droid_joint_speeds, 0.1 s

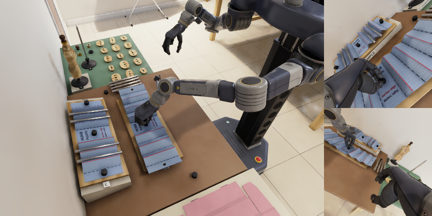R joints 98 62 -66 128 73 -82 22, 377 -313 169, 9 18 -98, 100 0 9, 40, tips 15 19 124, 24 74 125, 6 75 125, -10 40 66, -22 39 60. L joints 3 90 -111 53 75 -48 53, 655 -16 41, -4 0 -100, -98 17 4, 3, tips 14 -36 124, 24 -55 125, 6 -54 123, -10 -40 66, -21 -39 60. Torso joints 492. Base. Camera 812 565 790, -26 -62 -74, -92 39 -1

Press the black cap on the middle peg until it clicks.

[0.00, 0.00, 0.00, 0.00, 0.00, 0.00, 0.00, 0.58, 0.000, 0.000, 0.000, 0.000, 0.000, 0.000, 0.000, 0.000, 0.000, 0.000, 0.000, 0.000, 0.000, 0.000, 0.000, 0.02, 0.03, 0.01, 0.04, 0.00, -0.02, 0.01, 0.93, 0.000, 0.000, 0.000, 0.000, 0.000, 0.000, 0.000, 0.000, 0.000, 0.000, 0.000, 0.000, 0.000, 0.000, 0.000, -0.001, 0.000, 0.000, 0.00]
